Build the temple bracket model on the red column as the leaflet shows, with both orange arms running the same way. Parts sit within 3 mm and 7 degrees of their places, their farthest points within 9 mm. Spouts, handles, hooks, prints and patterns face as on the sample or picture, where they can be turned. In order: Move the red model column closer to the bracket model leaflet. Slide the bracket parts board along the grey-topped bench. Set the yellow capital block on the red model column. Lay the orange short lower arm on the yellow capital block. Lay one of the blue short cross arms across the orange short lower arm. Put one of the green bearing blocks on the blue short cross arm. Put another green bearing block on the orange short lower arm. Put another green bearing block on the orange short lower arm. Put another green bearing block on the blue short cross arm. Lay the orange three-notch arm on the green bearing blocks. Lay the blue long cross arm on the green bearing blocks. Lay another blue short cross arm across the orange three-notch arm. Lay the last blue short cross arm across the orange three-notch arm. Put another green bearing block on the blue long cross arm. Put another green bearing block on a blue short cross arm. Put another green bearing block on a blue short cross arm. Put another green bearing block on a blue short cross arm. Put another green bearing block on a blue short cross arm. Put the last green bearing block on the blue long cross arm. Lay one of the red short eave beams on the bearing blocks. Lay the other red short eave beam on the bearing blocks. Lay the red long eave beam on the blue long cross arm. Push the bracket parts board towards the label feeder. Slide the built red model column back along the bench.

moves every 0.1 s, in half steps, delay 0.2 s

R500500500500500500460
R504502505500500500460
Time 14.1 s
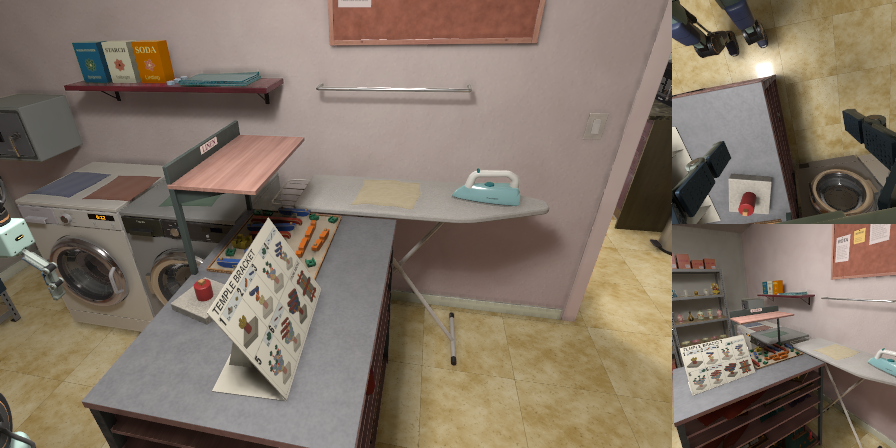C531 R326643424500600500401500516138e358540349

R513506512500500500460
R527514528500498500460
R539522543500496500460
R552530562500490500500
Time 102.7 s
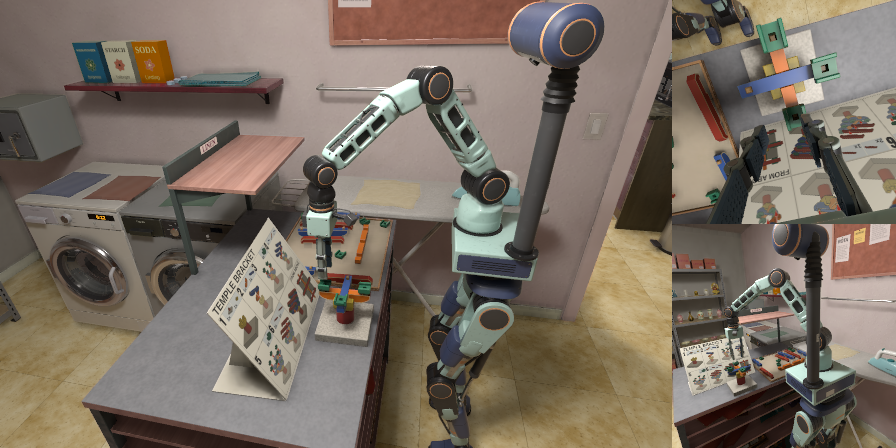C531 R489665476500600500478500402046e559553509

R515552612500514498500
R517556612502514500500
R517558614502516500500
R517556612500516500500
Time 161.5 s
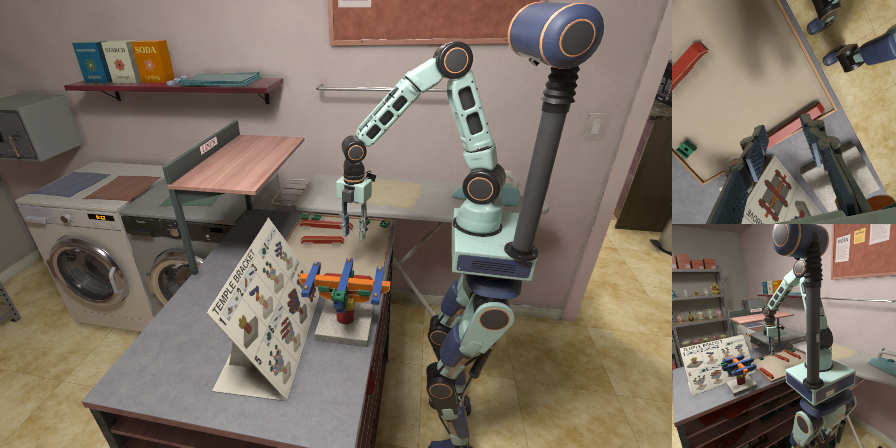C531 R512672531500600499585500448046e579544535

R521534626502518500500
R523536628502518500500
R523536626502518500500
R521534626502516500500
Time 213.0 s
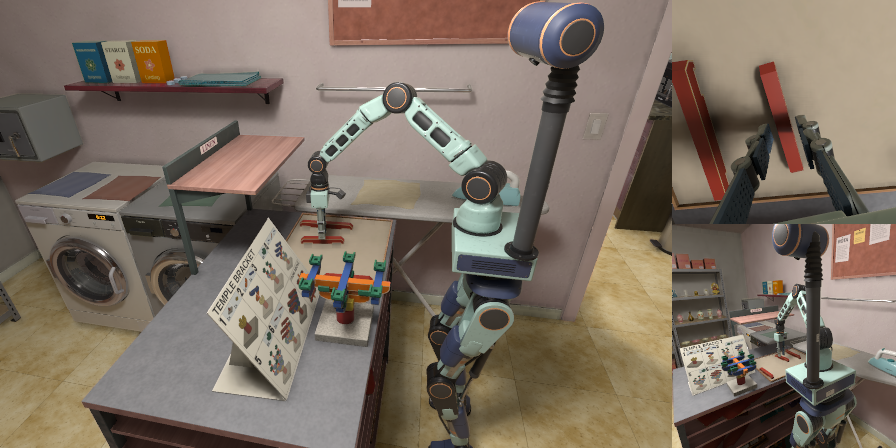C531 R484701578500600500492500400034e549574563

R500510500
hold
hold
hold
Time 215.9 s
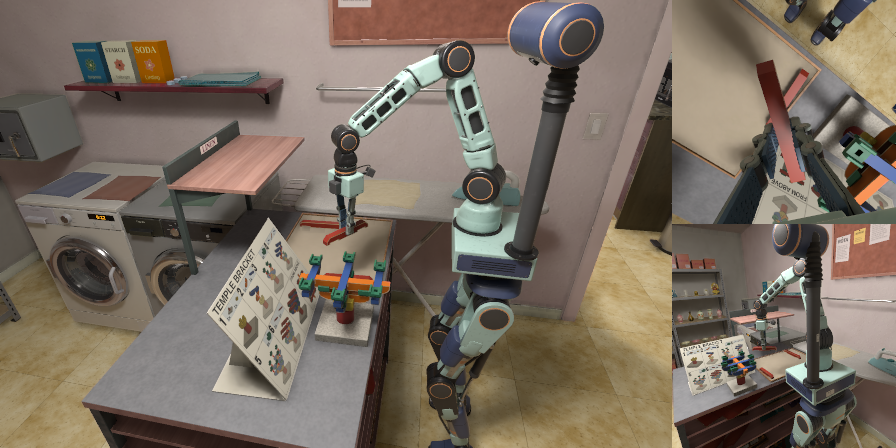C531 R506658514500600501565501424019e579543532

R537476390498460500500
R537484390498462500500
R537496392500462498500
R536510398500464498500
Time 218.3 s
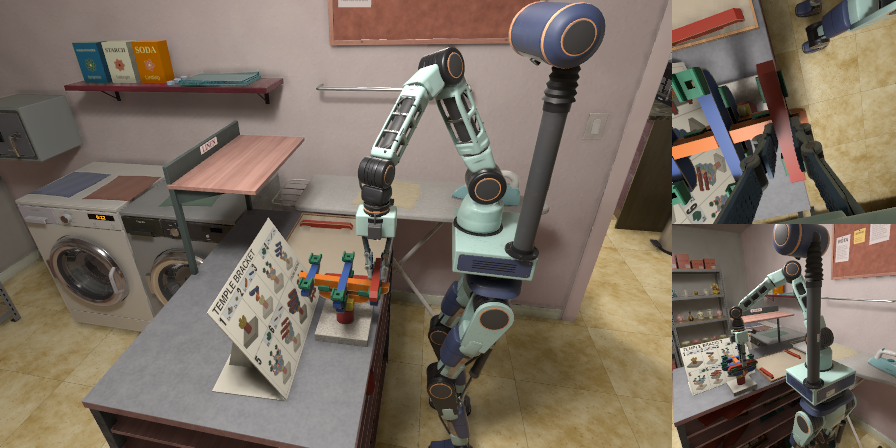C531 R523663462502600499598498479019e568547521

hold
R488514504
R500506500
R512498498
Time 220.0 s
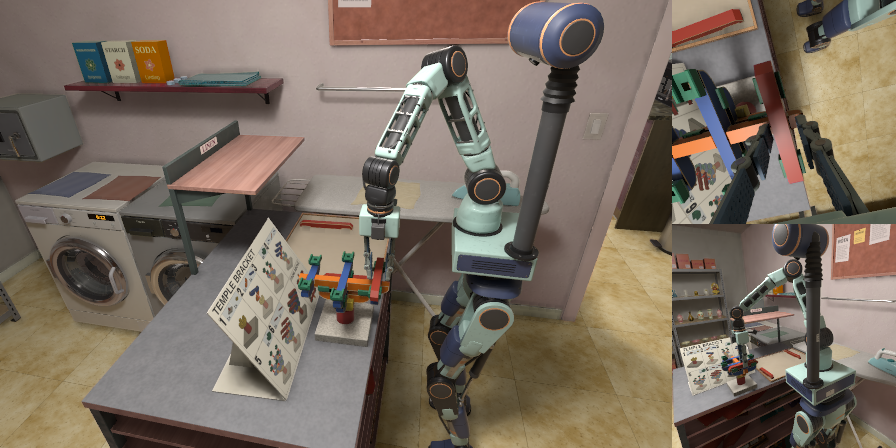C531 R524663462501600499598499479034e570546521

R498478500
R498468506
R494460518500504500500
R484462544500512500500
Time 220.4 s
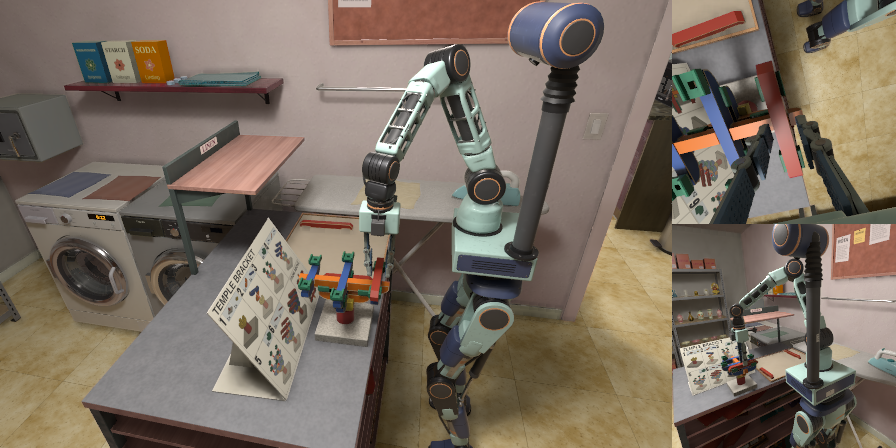C531 R524660462501600499598499479034e572545521

R474468570500524498500
R466480596500540498500
R461490608502556500500
R459502612502564500500
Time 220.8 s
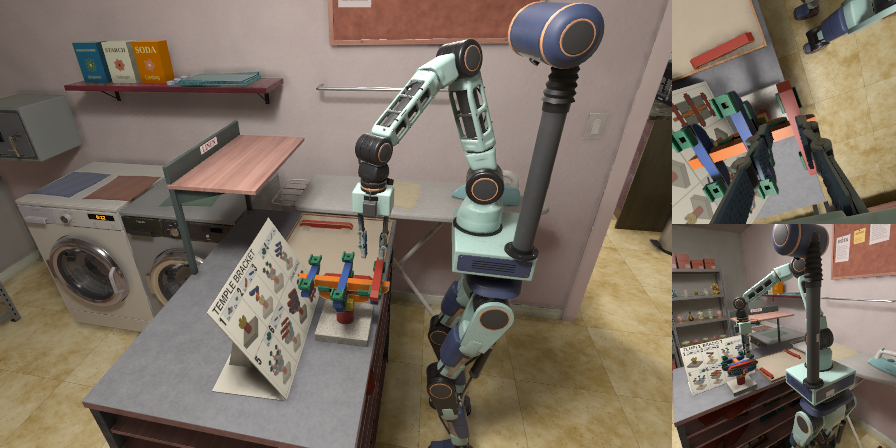C531 R520651473501600499594499466034e580542523

R459516608502564500500
R462540600502564500500
R468566588502566500500
R472588570502566502500
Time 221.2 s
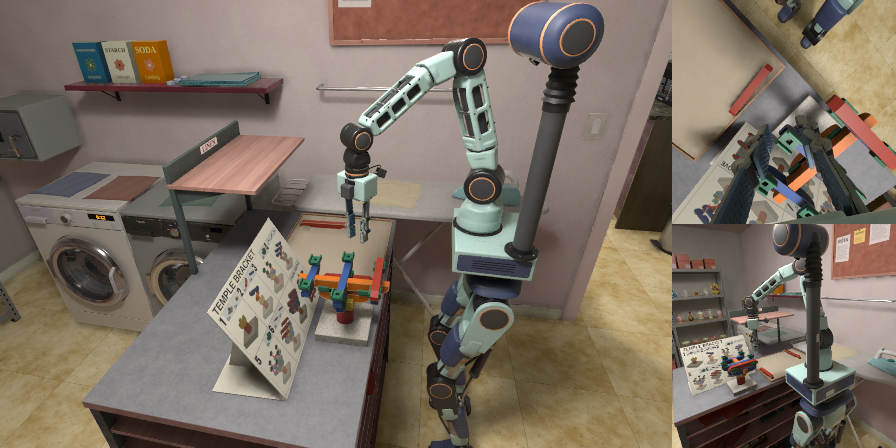C531 R511653498501600499568499427034e583541527

R478602552502564502500
R486608536502564502500
R490608526502560502500
R494596516500552502500
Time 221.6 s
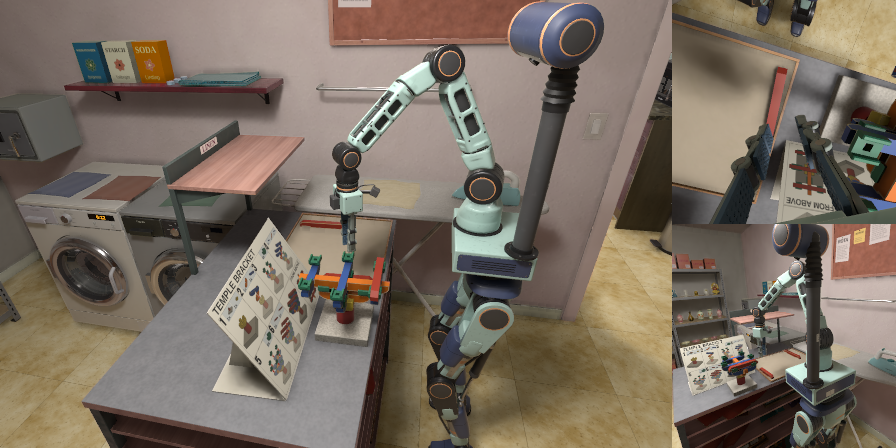C531 R507670511501600499531499405034e572546532

R496578508500542502500
R498554504500530502500e464522498
R500532500500518500500e478514500
R500514500500508500500e492506498
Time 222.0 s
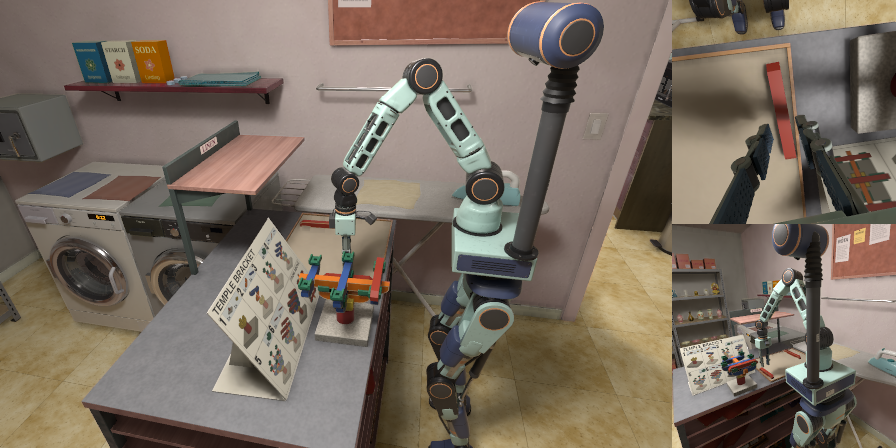C531 R505692516500600500488500401034e559553533

Re498502498
hold
hold
R500508502
R502518502
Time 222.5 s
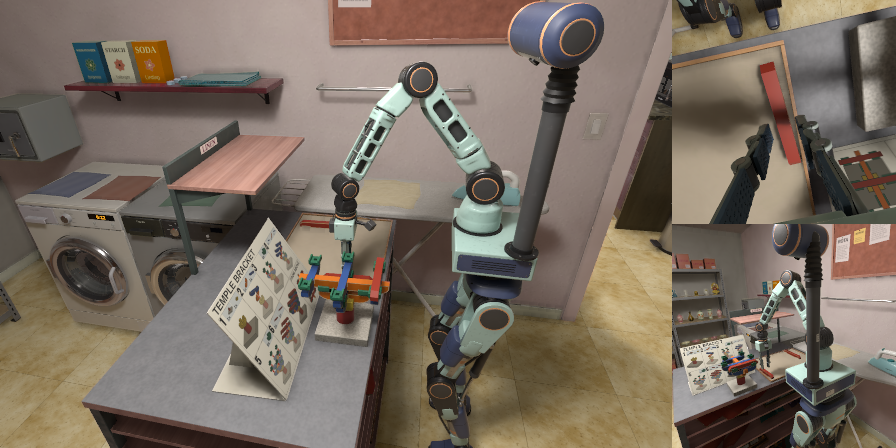C531 R505695515500600500483500402034e556555532

R502528502
R500534500
R500532500
R498524500
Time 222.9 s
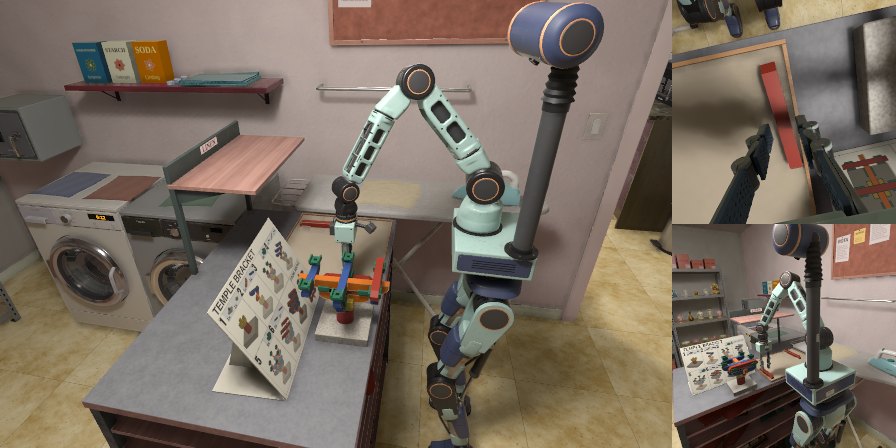C531 R505699516500600500483500401034e554557532

R500516500
R500508500
hold
hold
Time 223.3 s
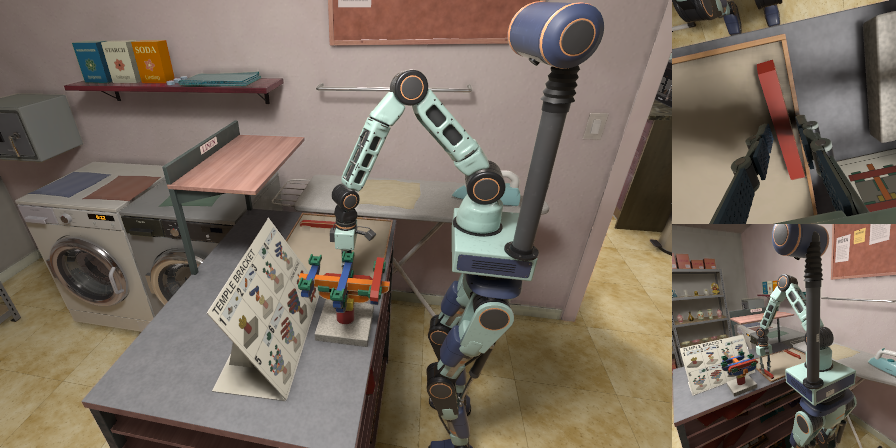C531 R505704516500600500483500401034e550560532

R500500500500500500476
hold
hold
hold
hold
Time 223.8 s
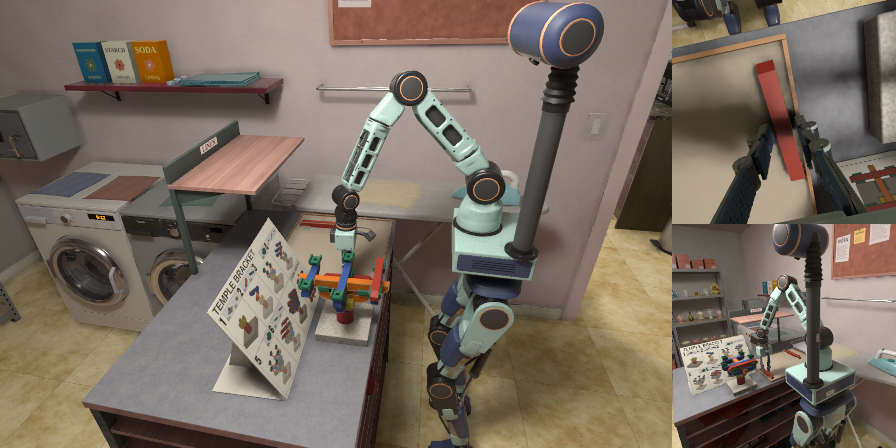C531 R505705516500600500483500401027e550560532

hold
R500498500
R500488500
R500474500
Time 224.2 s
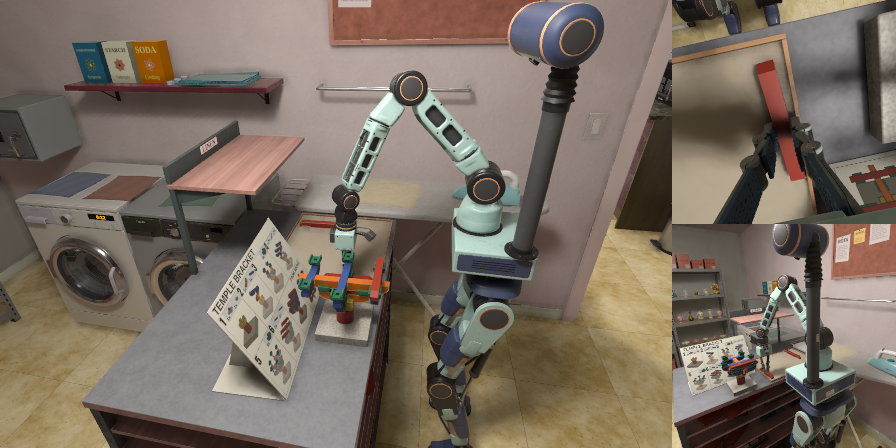C531 R505705516500600500483500401019e550560532

R500448500502496500500
R500422500502490500500
R500396498500476500500
R498378498500462500500
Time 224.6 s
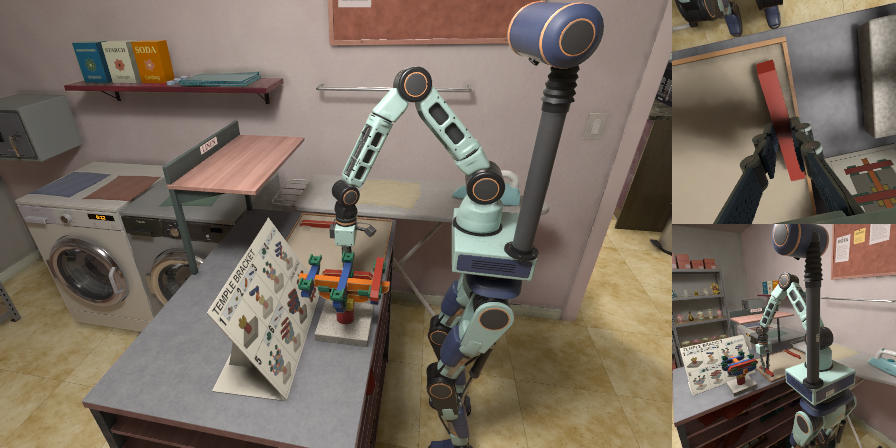C531 R505701516500600500483500401019e554557532

R494370496500448498500
R490372490500440498500
R484372484500438498500
R478378480500440498500e534486500
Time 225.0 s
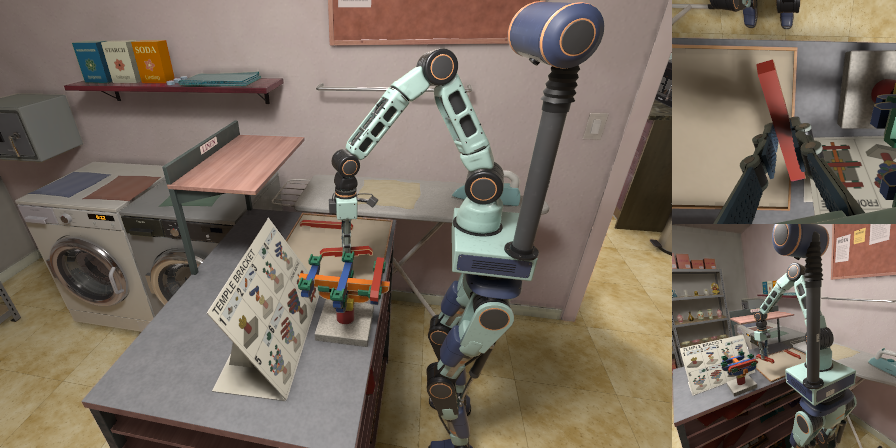C531 R505677515499600501505501400019e570547533

R468402472500448498500
R460432466500456498500
R448470456500460500500
R442498446500460500500
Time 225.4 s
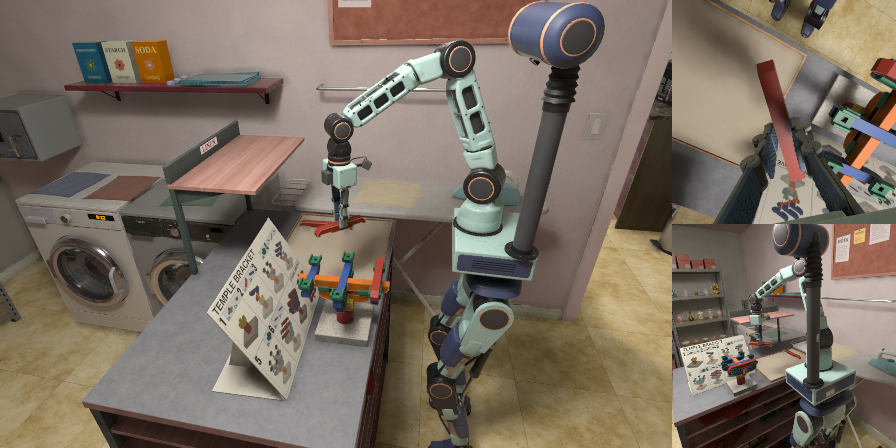C531 R500648511500600500551500414019e578543532

R442516428500456500500
R450524414498452502500
R470530406498450502500
R486532408500454502500
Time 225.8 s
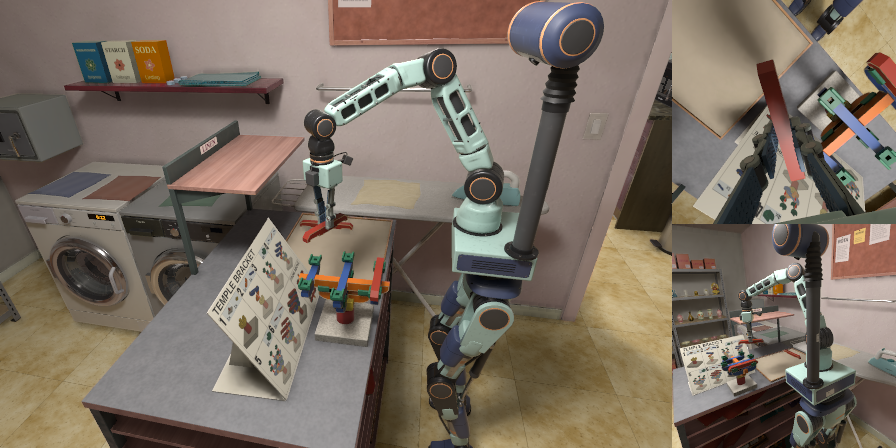C531 R488646499501600501575500434019e565549532

R484530416500458502500
R478528424498460502500
R478520446498470502500
R484512468498482500500
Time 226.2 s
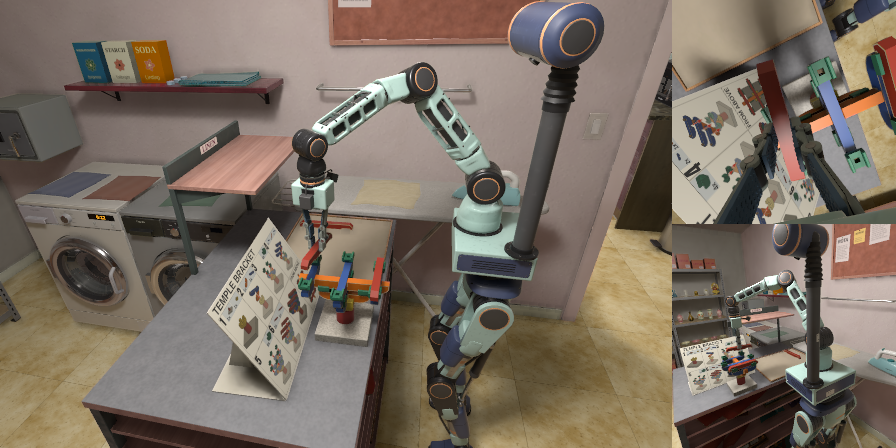C531 R483652480501600501593500464019e552557527

hold
R498502498
R500500500500500502500
hold
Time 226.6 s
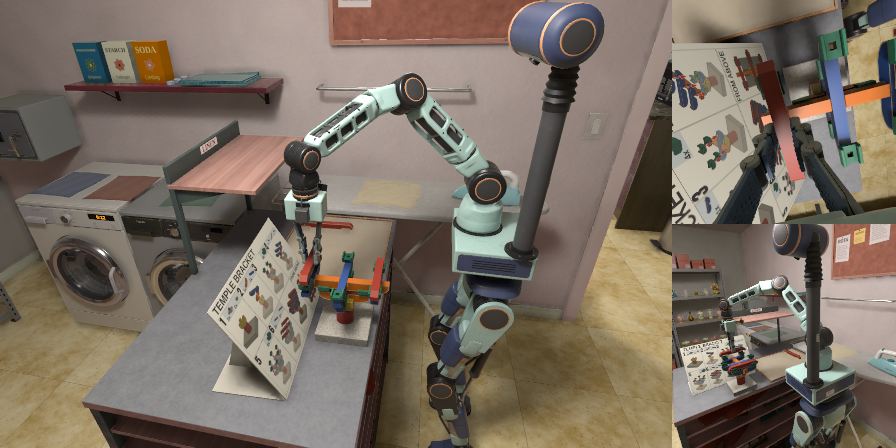C531 R479655472501600500598499479019e546562524

hold
R498508500
R496516500
R496520500
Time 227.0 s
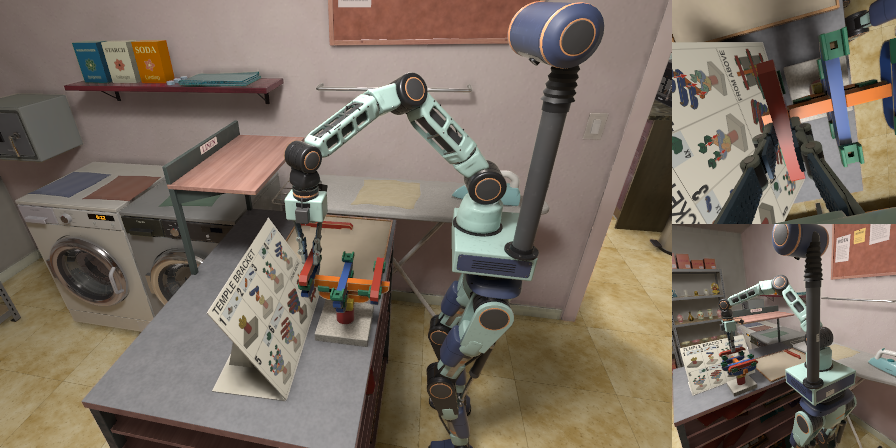C531 R479656472500600500598500479019e546562524

R500518500502500502500
R502516500
R502514498500502500500
R506514500e494506508
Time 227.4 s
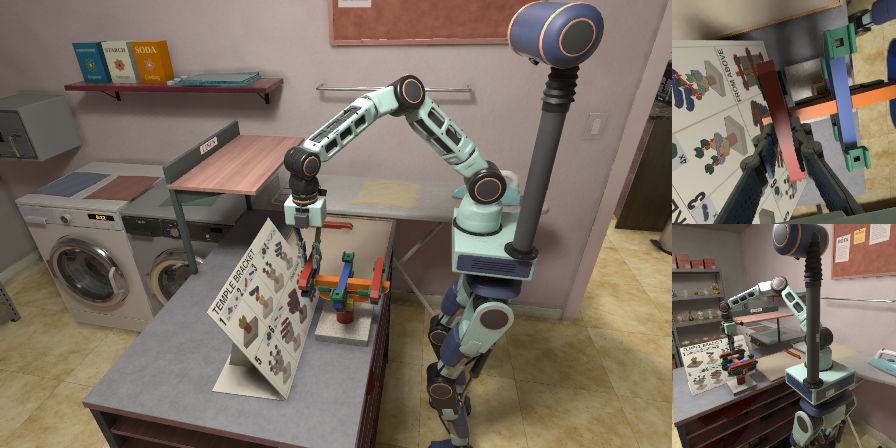C531 R478659472500600501598501479019e545563523

R510514498
R516518498
R520520496
R516520496
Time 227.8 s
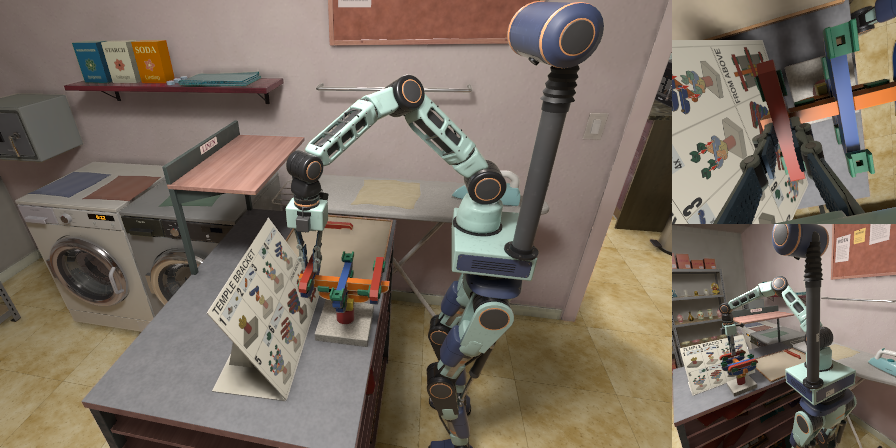C531 R479662472498600501598502478019e545564524

R514518498
R514516498
R512514498
R502504500
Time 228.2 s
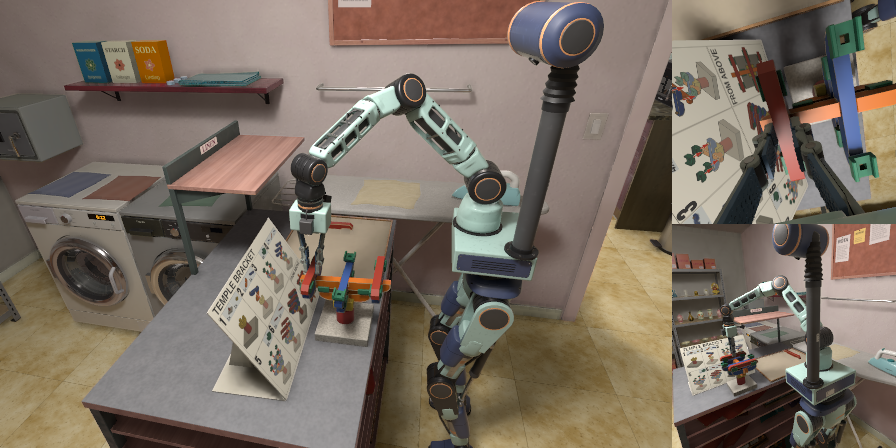C531 R480663471497600501598503478019e546563524

R492496502
R490496502
hold
R496498500
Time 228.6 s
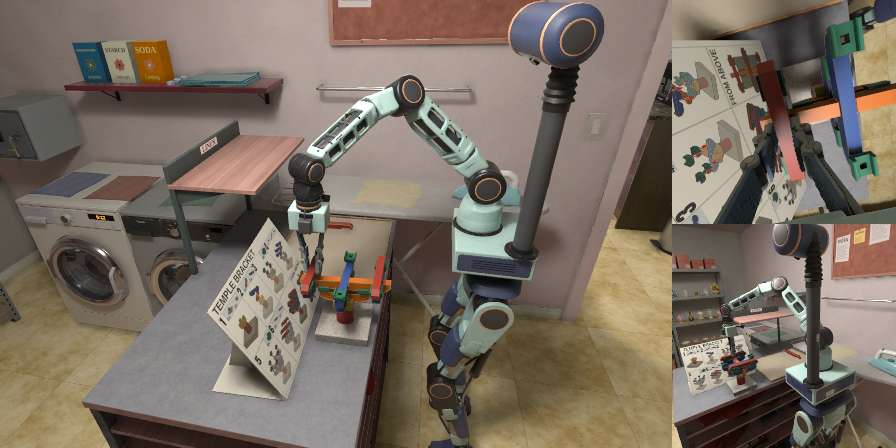C531 R480663471499600501598501478019e545564524

hold
hold
hold
R498500500500500502515
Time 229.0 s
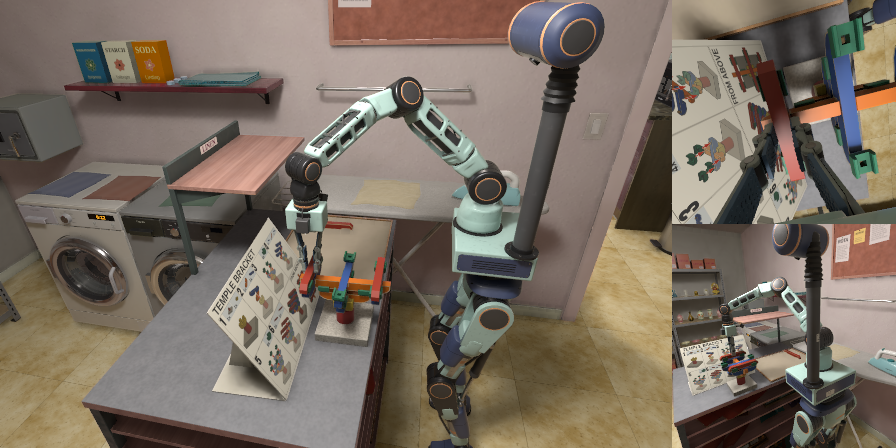C531 R479662471500600501598500478019e544565524

hold
hold
hold
hold
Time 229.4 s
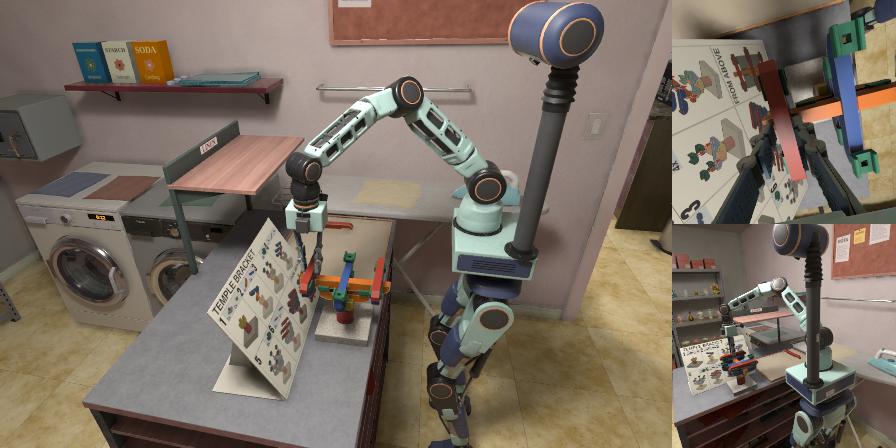C531 R479662472499600501598501478030e544564524

R502498500
R502496500
R500486500
R500476502
R500464514
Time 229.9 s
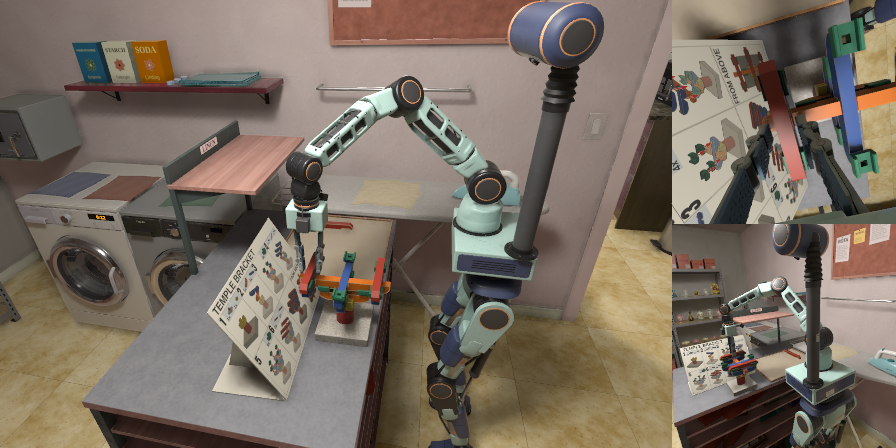C531 R479662472499600501598501478034e544564524

R502458530500502500500
R504468564500508500500
R506484596500514498500
R507504618500524498500
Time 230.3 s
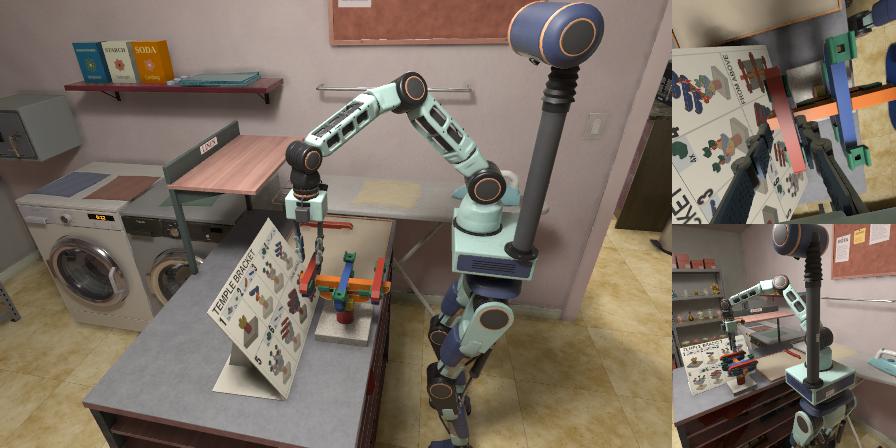C531 R479655475499600501597501478034e548561525

R507516630500534500500
R509524630500540500500
R507530630500544500500e524494546
R507534630500544498500
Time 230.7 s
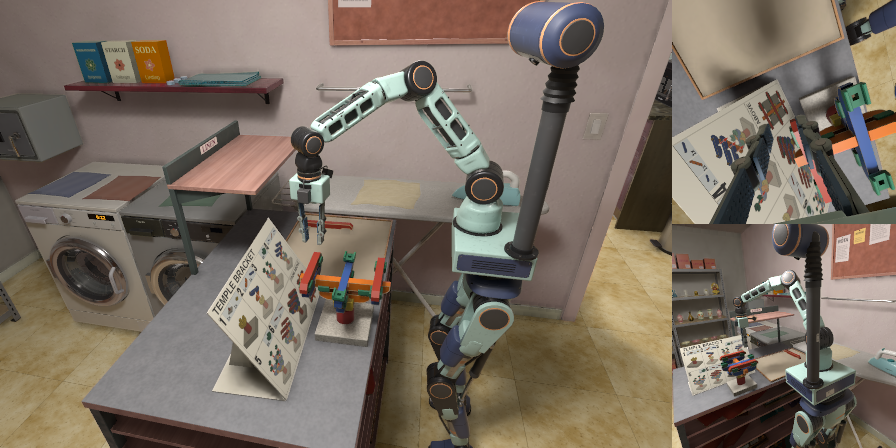C531 R480654495499600501593501464034e556556535

R507536632500546498500
R507538628500546500500
R507540628502544500500
R507540628502544500500
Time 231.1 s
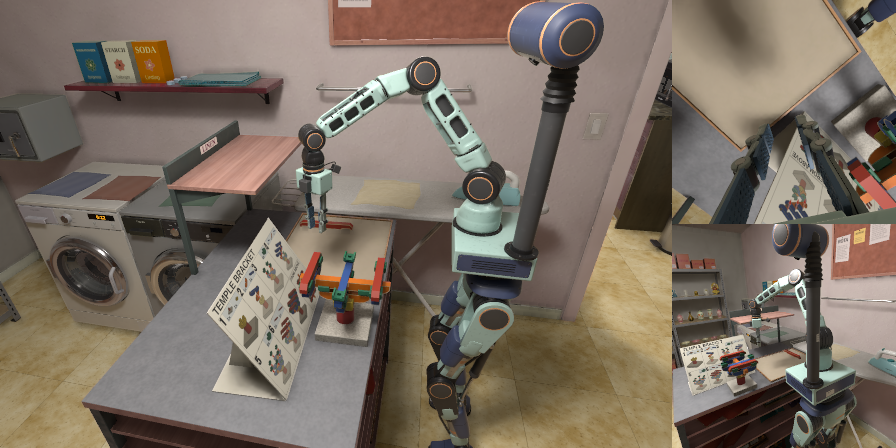C531 R482661527500600500574500433034e561555545

R507542628500544500500
R507544626500544500500
R505546626500546502500
R507548628502546500500
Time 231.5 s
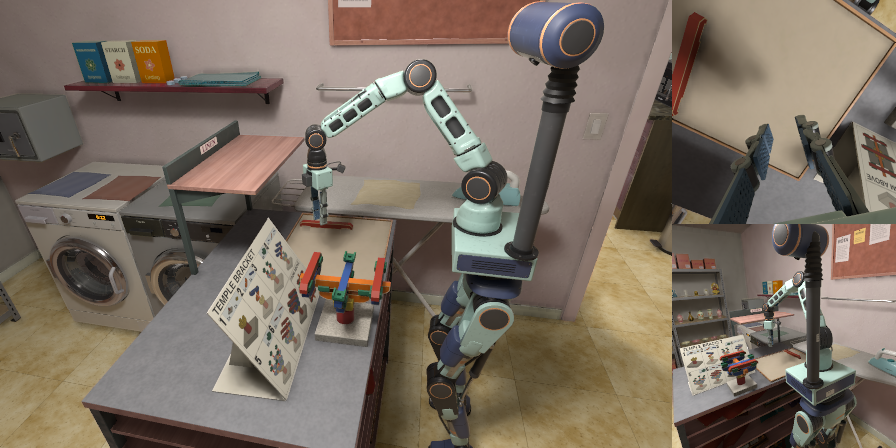C531 R484670555500600500548500412034e561558553

R507548624502544500500e488540552
R505552620500544500500
R507556620500544502500
R506554602502538502500
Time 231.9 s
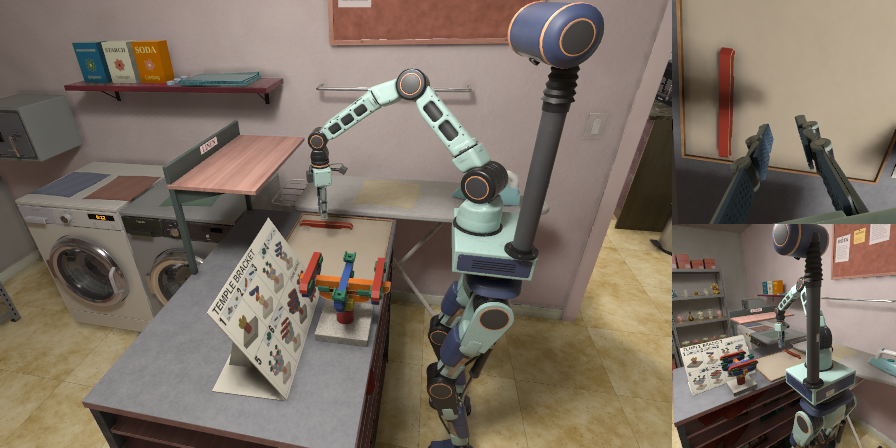C531 R485681582500600500515500401034e559566564

R504544580502530502500
R502530552502520500500
R502520534502512500500
R498510514502506500500
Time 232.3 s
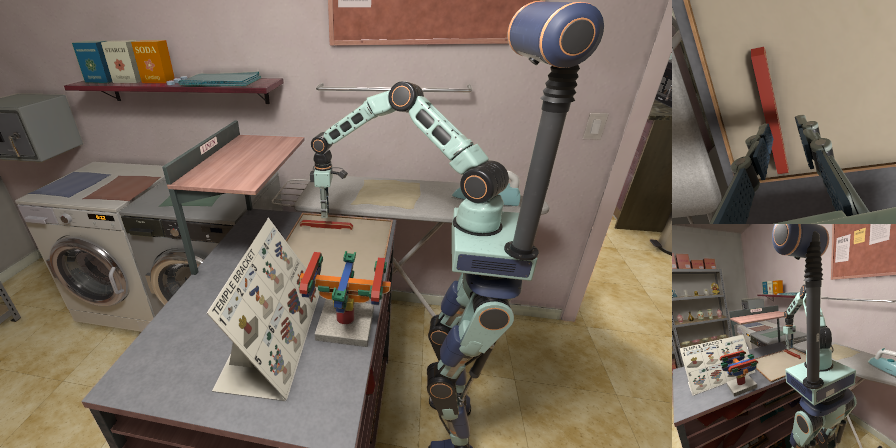C531 R487692604500600499487499401034e556576574

hold
R500500498
hold
hold
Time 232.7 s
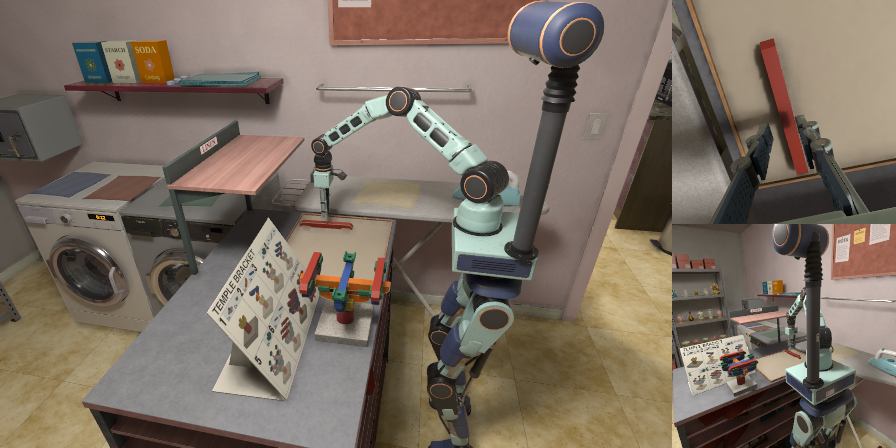C531 R487695609500600500480500402034e555579575

hold
R500510496
R500522492
R500534492
R498540496
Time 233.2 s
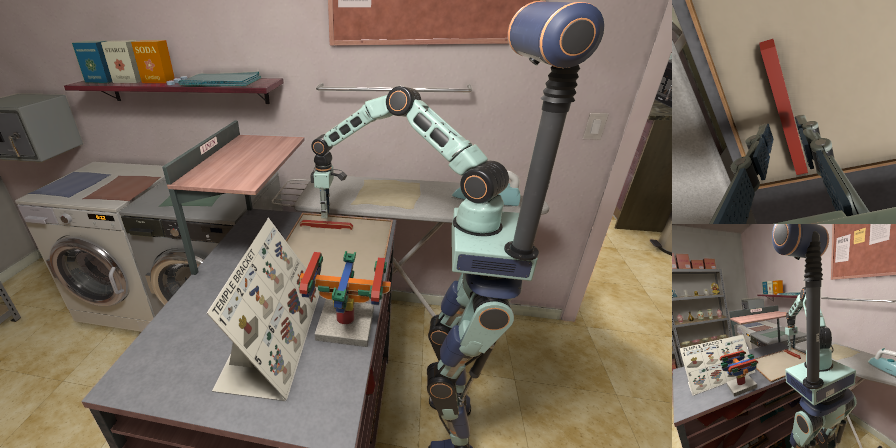C531 R487695609500600501481501402034e554579575

R500538498
R498530500
R500520500
R500510500
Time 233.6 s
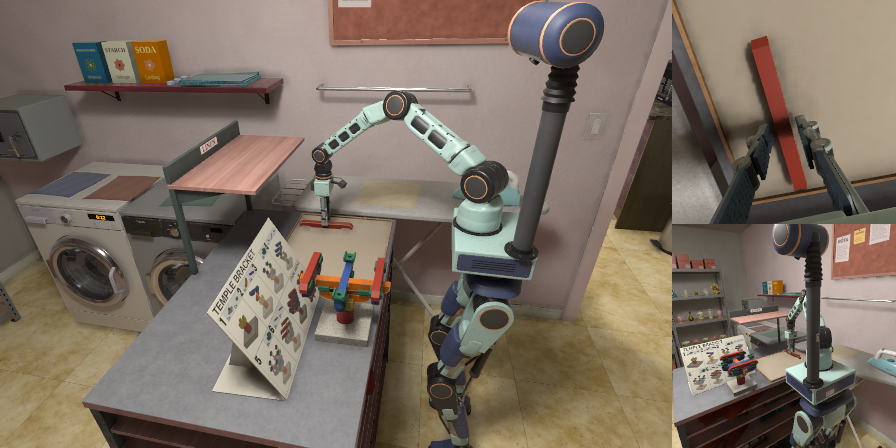C531 R487702607500600500481500402034e552583576

R500504500
hold
hold
R500500500500500500476
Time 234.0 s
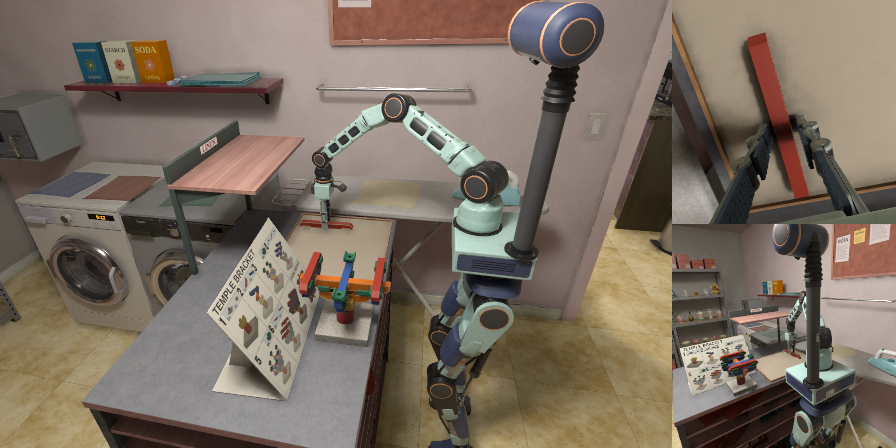C531 R487706607500600501481501402034e551585576

hold
hold
hold
hold
hold
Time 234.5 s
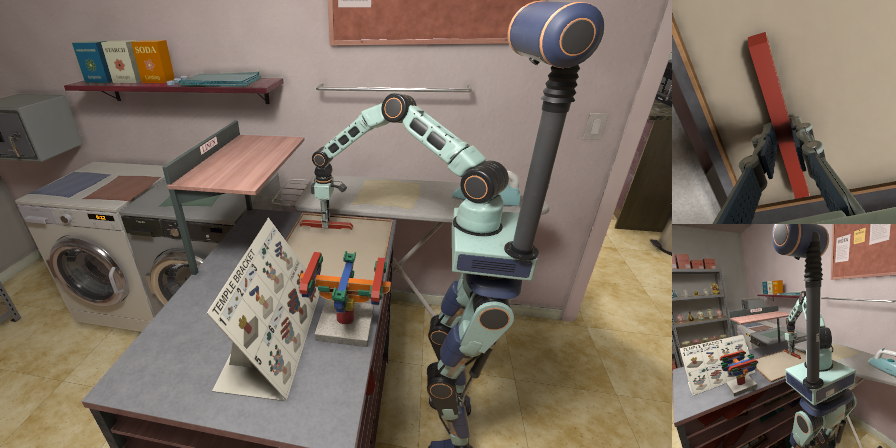C531 R487706607500600501481501402020e551585576

R500498500
R500488500
R500476498
R502454488
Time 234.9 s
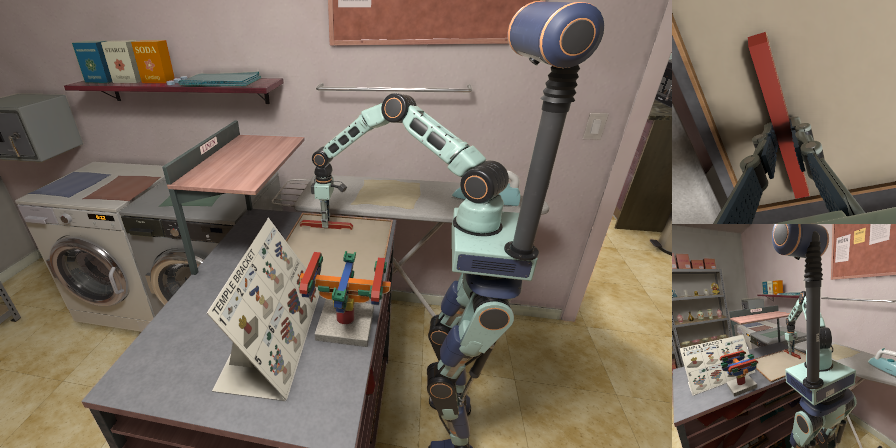C531 R487706607500600501481501402019e551585576

R504436470500498500500
R508426442500490500500
R510426416498484500500
R512430400498476498500
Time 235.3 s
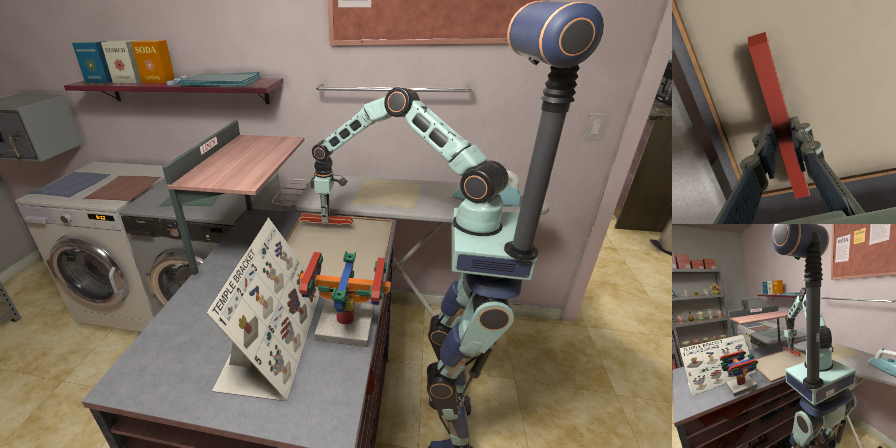C531 R487697605500600501481501402019e554578573

R514436396500468498500e532444456
R512444396500464498500
R514448398498464498500
R512452396498464498500
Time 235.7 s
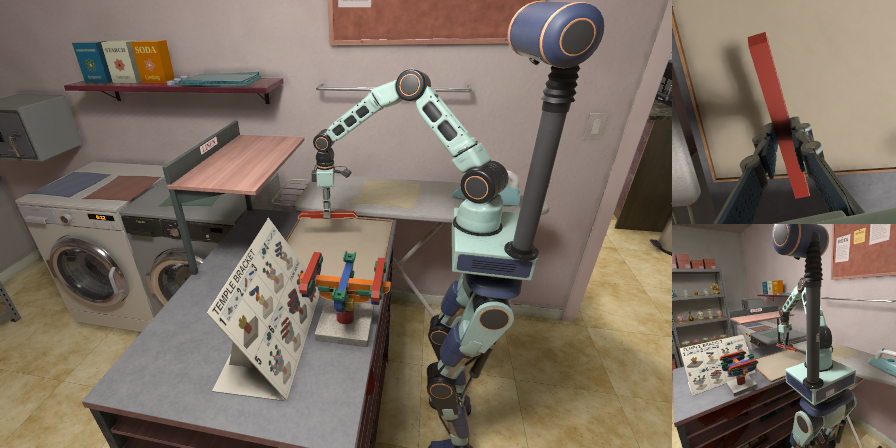C531 R489682584499600501499501400019e561563563

R512454396500464498500
R511456396500464500500
R512458396498464500500
R513458394498464498500
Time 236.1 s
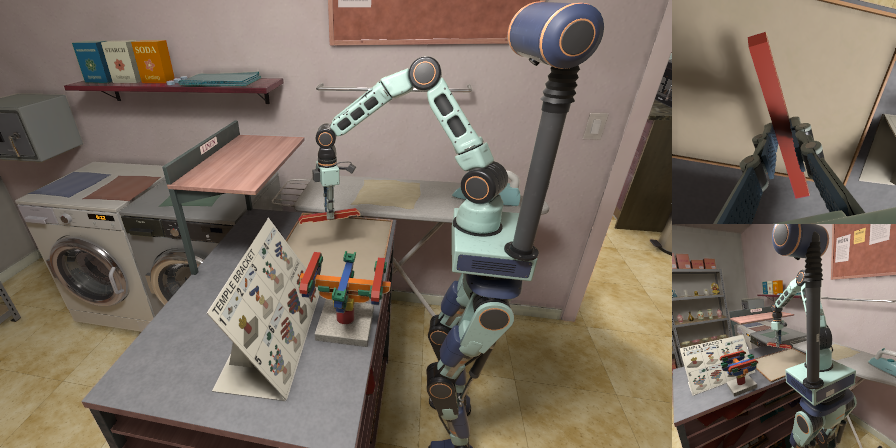C531 R492671562500600501526501403019e567554553

R513460392500464498500
R511462392500464500500
R511464392498464500500
R513466394498464498500
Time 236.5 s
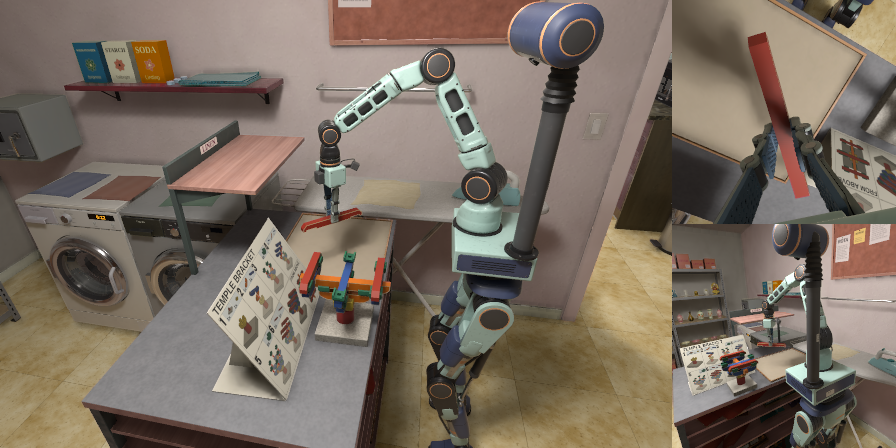C531 R494662539500600501551501414019e571548544

R513470392500464498500
R513472390500464500500e496496478
R513478390498464500500
R511484390498464500500
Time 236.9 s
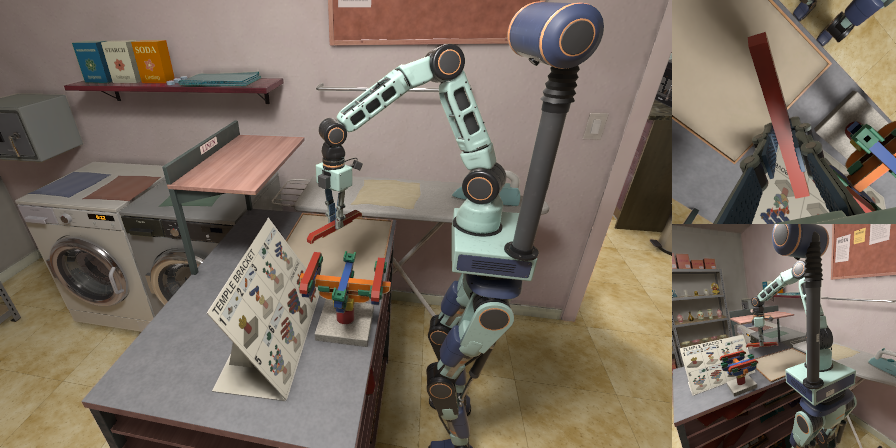C531 R497655519500600501570500428019e574546536

R511490388498464498500
R511498388500464500500
R511508392500466500500
R512518406498470500500
